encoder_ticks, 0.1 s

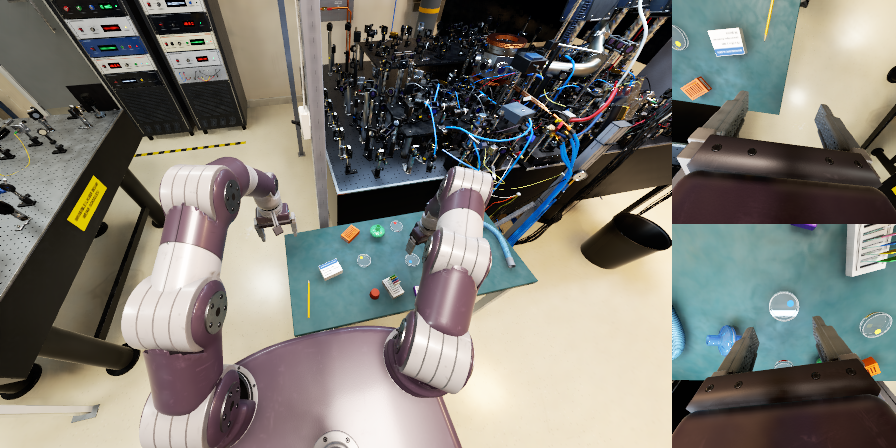R joints 33 65 7 82 0 26 -44, 448 -437 110, 0 0 -100, -20 98 0, 76. L joints -14 38 18 81 0 43 14, 508 78 262, 0 0 -100, 0 100 0, 94. Torso joints 792. Base. Camera 17 -17 921, 60 -12 -79, -20 -98 0
2419,2783,2126,2981,2050,2348,1545,76,1890,2480,2253,2969,2048,2538,2206,94,792,0,0,2048

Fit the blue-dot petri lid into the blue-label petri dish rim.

done
